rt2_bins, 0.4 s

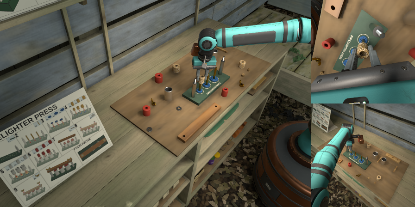R 752 179 125, 0 0 -100, 88 47 0, 29. Camera 513 1213 960, 31 -64 -70, -90 -44 0

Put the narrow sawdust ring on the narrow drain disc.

0 129 129 93 128 128 128 210
